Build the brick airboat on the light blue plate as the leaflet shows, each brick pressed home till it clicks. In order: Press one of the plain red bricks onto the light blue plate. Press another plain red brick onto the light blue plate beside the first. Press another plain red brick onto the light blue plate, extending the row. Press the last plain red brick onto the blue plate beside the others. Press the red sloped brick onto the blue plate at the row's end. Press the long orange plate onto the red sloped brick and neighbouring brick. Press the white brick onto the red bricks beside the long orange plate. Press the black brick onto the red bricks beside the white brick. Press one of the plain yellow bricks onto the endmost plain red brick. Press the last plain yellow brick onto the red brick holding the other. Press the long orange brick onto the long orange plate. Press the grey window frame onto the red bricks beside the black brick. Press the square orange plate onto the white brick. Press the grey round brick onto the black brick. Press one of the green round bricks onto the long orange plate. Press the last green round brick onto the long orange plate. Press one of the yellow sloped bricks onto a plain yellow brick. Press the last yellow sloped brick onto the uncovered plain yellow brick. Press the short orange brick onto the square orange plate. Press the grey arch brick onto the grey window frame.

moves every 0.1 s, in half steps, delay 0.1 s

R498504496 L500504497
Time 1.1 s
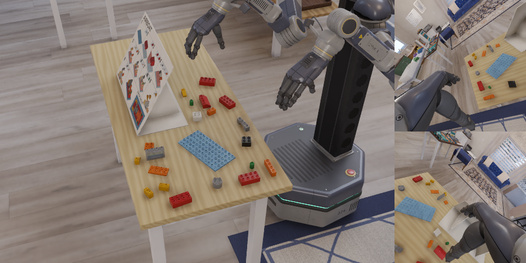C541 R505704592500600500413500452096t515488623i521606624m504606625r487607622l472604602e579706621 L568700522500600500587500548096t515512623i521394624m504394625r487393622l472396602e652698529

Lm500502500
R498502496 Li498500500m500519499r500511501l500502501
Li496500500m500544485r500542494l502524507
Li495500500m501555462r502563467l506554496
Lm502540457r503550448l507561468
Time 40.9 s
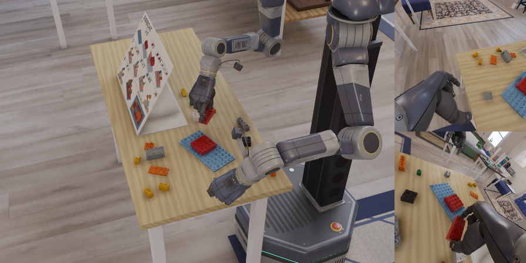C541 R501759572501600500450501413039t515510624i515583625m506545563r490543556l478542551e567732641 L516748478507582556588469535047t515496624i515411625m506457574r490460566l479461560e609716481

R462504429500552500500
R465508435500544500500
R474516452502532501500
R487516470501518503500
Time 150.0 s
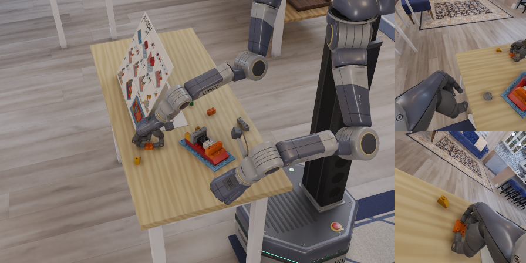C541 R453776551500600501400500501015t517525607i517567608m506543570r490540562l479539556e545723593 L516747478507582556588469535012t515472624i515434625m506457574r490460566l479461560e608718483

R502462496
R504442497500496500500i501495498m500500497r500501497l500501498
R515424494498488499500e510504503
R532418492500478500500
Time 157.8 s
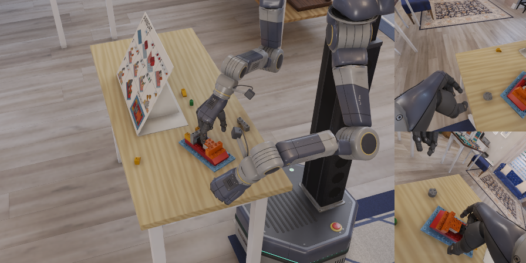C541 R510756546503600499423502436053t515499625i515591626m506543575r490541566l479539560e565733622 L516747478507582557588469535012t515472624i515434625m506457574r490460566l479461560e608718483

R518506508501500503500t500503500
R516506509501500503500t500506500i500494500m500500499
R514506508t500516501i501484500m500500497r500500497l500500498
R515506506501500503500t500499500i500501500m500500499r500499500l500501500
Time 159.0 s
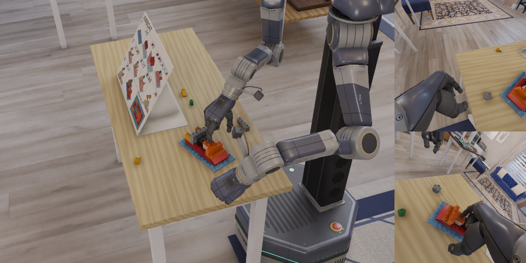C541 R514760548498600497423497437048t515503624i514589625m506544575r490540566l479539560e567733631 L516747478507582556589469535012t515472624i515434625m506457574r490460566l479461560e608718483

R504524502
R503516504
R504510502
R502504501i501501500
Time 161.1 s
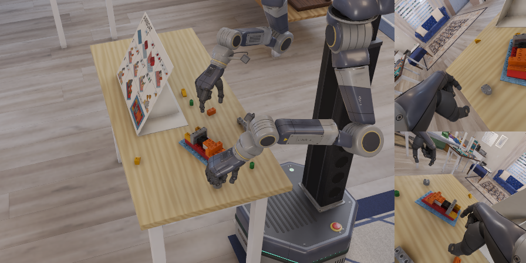C541 R507749582505598482428492432049t515503624i515590625m506544575r490540566l479539560e579727653 L513755493501600501600499500028t515483624i515424625m506457574r490460566l479461560e615725495

R482496595482492492500 L492540564
R480496594483492493500 L494538552
R482496591484494496500 L498530533
R486496584487494495500e493504492 L502518513
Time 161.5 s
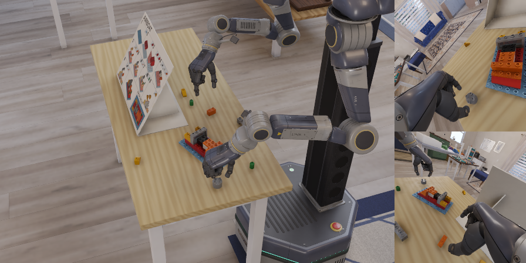C541 R502747604511595470431486430049t515503624i515590625m506544575r490540566l479539560e585724655 L511762505500600500600500498028t515483624i515424625m506457574r490460566l479461560e615728502

R489500569489494496500e481508494 L504508500
R494506549493496496500e479508497
R497510530496498498500e482504504
R502508513
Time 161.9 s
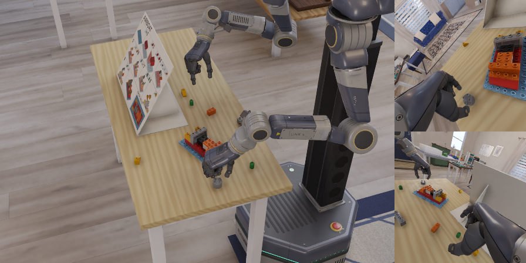C541 R499747616513593464432482429049t515503624i515590625m506544575r490540566l479539560e583725655 L511762505500600500600500498028t515483624i515424625m506457574r490460566l479461560e615728502

hold
R506504497501500498500
hold
hold
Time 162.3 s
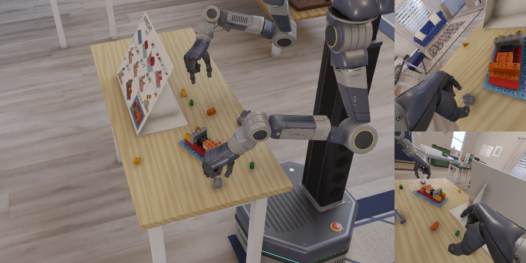C541 R499748617514592464432483429049t515503624i515590625m506544575r490540566l479539560e583725655 L511762505500600500600500498028t515483624i515424625m506457574r490460566l479461560e615728502

L504520497
L504536497
L504540497
L503534499
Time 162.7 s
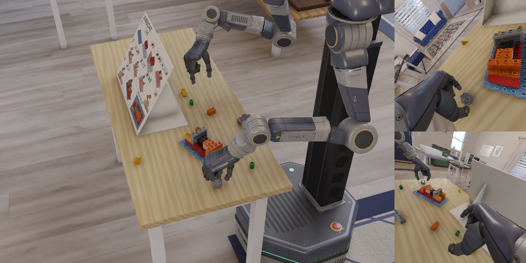C541 R499748617514592464432483429049t515503624i515590625m506544575r490540566l479539560e583725655 L511768505501600500600499498028t515483624i515424625m506457574r490460566l479461560e615728503

L503520499
hold
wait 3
L505502498
hold
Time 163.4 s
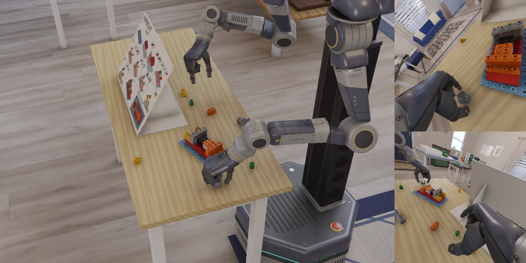C541 R499748617514592464432483429049t515503624i515590625m506544575r490540566l479539560e583725655 L511770505500600500600500498028t515483624i515424625m506457574r490460566l479461560e616728504

hold
hold
Lt500491500i500509500
Lt500498500i500502500
Lt501492499i501508499m500500499r500500499l500500499
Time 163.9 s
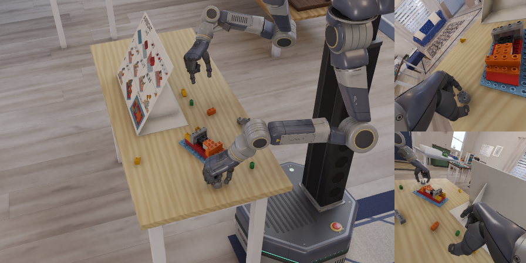C541 R499748617514592464432483429049t515503624i515590625m506544575r490540566l479539560e583725655 L511770505500600500600500498021t515478624i515428626m506457574r490460566l479461560e616728504

Lt500496500i500506500m500499500r500500501l500501500
Lt500497500i500505500m500499500r500500501l500500501
Li500501500
Lt500492498i501508497m500500498r500500498l500499498
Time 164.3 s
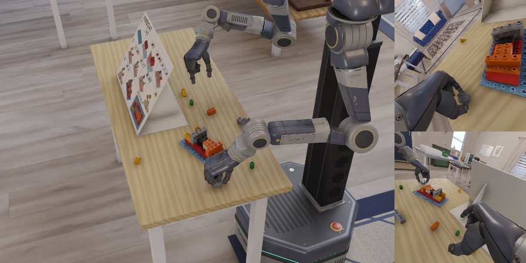C541 R499748617514592464432483429049t515503624i515590625m506544575r490540566l479539560e583725655 L511770505500600500600500498017t515476624i515431626m506456574r490460566l479461560e616728504

Lt501485496i502514495m500500497r500500497l501500497
L504490500t501483495i502516495m500500497r500500497l501500497
L504468500t502483496i502516496m500500497r500500497l501499497
L504440500m500500497r500500497l501500497
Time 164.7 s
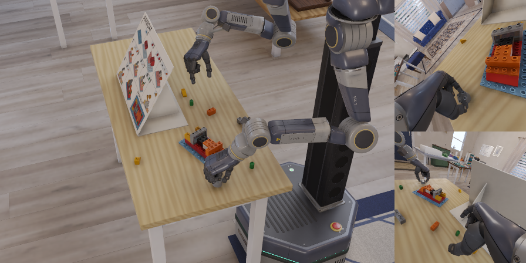C541 R499748617514592464432483429049t515503624i515590625m506544575r490540566l479539560e583725655 L511766505500600500600500498015t515474624i516433625m506456571r490460563l479460557e616728503

L503416504m500500497r500500497l500500498e465496476
L496422528i502517495m500500497r500500497l500500498e454496475
L489450567e442500489
L484480592501492498500m500500497r500499497l500499498e436508508
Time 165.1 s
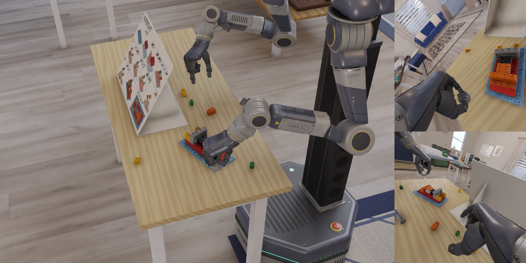C541 R499748617514592464432483428049t515503624i515590625m506544575r490540566l479539560e583725655 L509750512500600500600500498015t515474624i515433625m506456567r490460559l479460554e610727500

L484498596500476500500e431512522
L486504588500460500500m500500497l500499498e426508523
L488506571500450500500e414500512
L489506562500444500500m500499498r500499499l500499499e394488499
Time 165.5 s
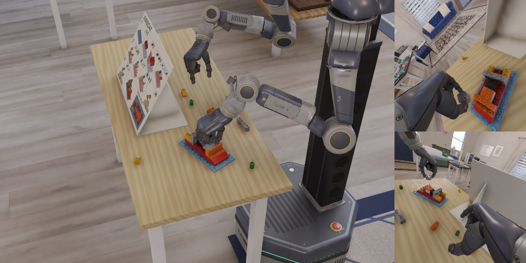C541 R499748617514592464432483429049t515503624i515590625m506544575r490540566l479539560e583725655 L505750532501600500597499525015t515474624i515433625m506456564r490459557l478459552e599730506

L487504561499442502500e372478496
L487506561501446503500e366472507
L489512553501458503500t501483495r500498499
L493514537499474502500
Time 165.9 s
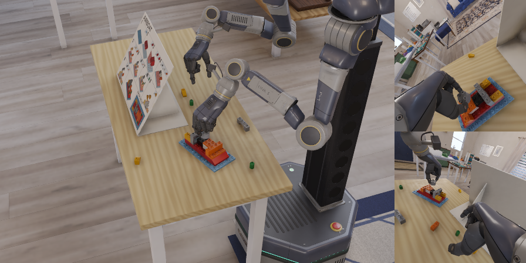C541 R499748617514592464432483429049t515503624i515590625m506544575r490540566l479539560e583725655 L501751545500600500580500560015t515474624i515433625m506455562r490458556l478458551e581727508

L500510516500488500500
hold
hold
hold
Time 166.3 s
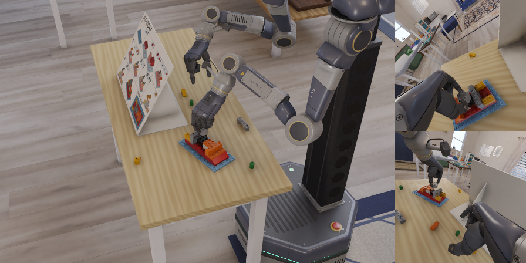C541 R499748617514592464432483429049t515503624i515590625m506544575r490540566l479539560e583725655 L501751548500600500576500564015t515474624i515433625m506455562r490457556l478458551e578726509

L504508493
L505510491503502499500
L505518491
L506524494
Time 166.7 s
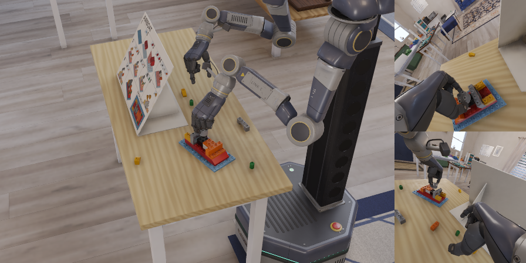C541 R499748617514592464432483429049t515503624i515590625m506544575r490540566l479539560e583725655 L501753547500600501577499564015t515474624i515433625m506455562r490457556l478458551e579727509

L505524496
L504520497
L502516496
L502512496
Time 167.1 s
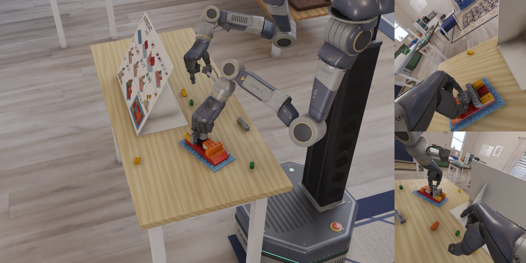C541 R499748617514592464432483429049t515503624i515590625m506544575r490540566l479539560e583725655 L501756548500600501577499564015t515474624i515433625m506455562r490457556l478458551e581728510

L504512497
L505512496
L506510494
L507506492
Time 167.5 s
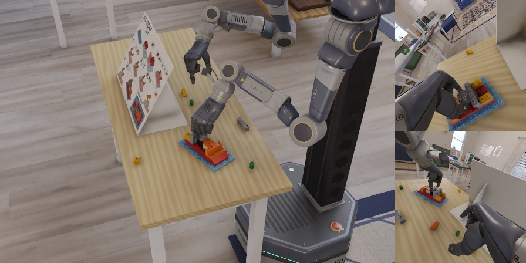C541 R499748617514592464432483429049t515503624i515590625m506544575r490540566l479539560e583725655 L500758548500600501577499564015t515474624i515433625m506455562r490457556l478458551e581728510

L506506494
L506508494
L506510494
L506512494
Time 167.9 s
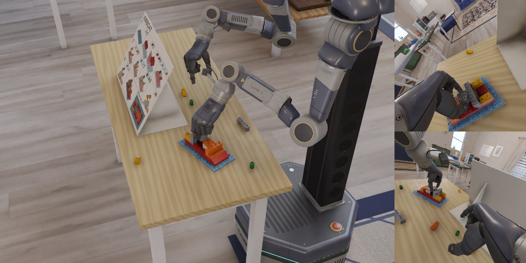C541 R499748617514592464432483429049t515503624i515590625m506544575r490540566l479539560e583725655 L501758548500600501577499564015t515474624i515433625m506455562r490457556l478458551e582728510

hold
hold
L506514494t501480494i503520494
L506518494t501475492i504525491
L506522494t502474491i505526490
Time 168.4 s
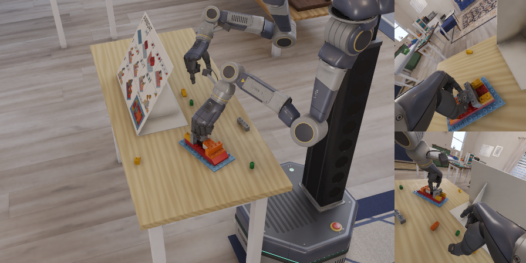C541 R499748617514592464432483429049t515503624i515590625m506544575r490540566l479539560e583725655 L501759548500600501577499564015t515474624i515433625m506455562r490457556l478458551e582728510

L506522494i505526490
hold
Lt501472490i501527490
hold
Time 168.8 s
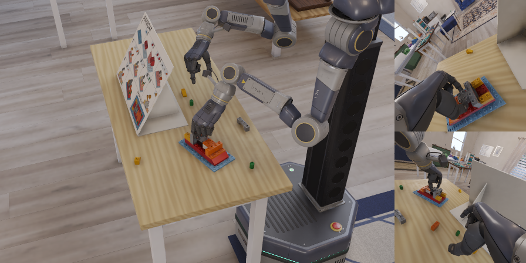C541 R499748617514592464432483429049t515503624i515590625m506544575r490540566l479539560e583725655 L501759548499600501577500564015t516474624i517434625m506455562r490457556l478458551e582728510

L505518496
L506518494499500497500t502479493i504521493
L506514494t501493498i501507498
L506512494t500501500i500499500
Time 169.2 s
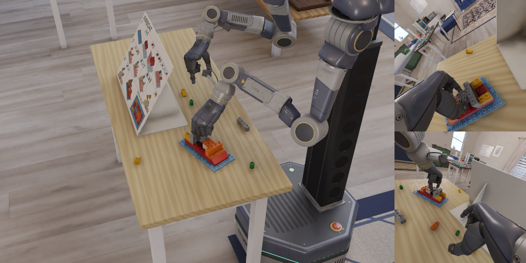C541 R499748617514592464432483429049t515503624i515590625m506544575r490540566l479539560e583725655 L500759548500600501577500564015t515474623i515433625m506455562r490457556l478458551e582728510

L506508494t500502500i499498500
L506502494t500503500i500497500
Lt500503500i500497500
L507496495i500498500
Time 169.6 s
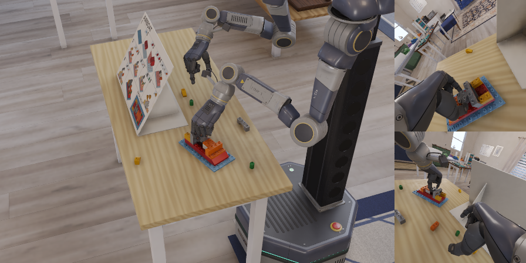C541 R499748617514592464432483429049t515503624i515590625m506544575r490540566l479539560e583725655 L501759548501600501577499564020t515478623i515430625m506455562r490457556l478458551e582728510

L512476491i500498500m500501504r500501502l500501501
L522460485500496500500t500501501m500501506r500502506l500500503
L553468465500482500500i500498501m500500506r500501504l500501504e490496501
L586488447499470497500m500500506r500503504l501503504
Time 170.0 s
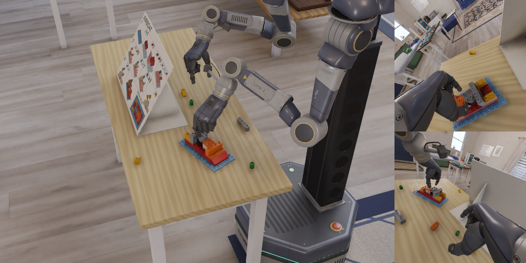C541 R499748617514592464432483429049t515503624i515590625m506544575r490540566l479539560e583725655 L506752545500600501573499568023t515479624i515428625m506456568r490459560l478459554e584729510

L603502438499460497500m500501505r500502504l501502505
L606510435499452497500m500501504
L608512436500448500500t500501500m500500502
L603514440500448500500m500500502r500500502l500500501
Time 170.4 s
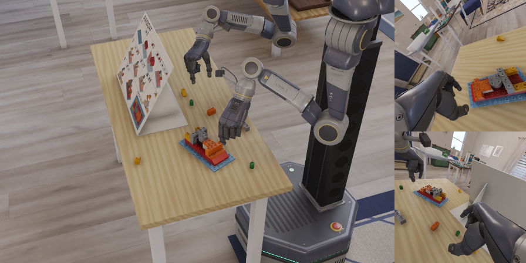C541 R499748617514592464432483429049t515503624i515590625m506544575r490540566l479539560e583725655 L526751533500600501546499589023t515480624i515426626m507457573r490461564l479461559e608733527

L591530450500454500500l500500501e568488576
L574548461500464500500r500499501e550484546
L543556476500474500500e520492518
L517554489500482500500
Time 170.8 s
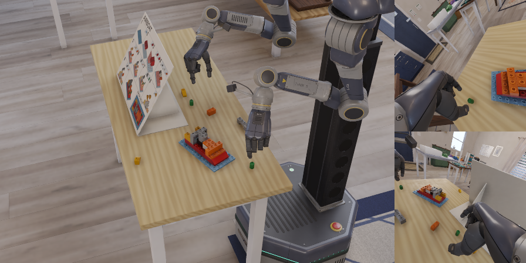C541 R499748617514592464432483429049t515503624i515590625m506544575r490540566l479539560e583725655 L541758525500600500519500598024t515480624i515426626m507457574r490460565l478461559e624728545

R505504496 L506536497
L504516497
hold
hold
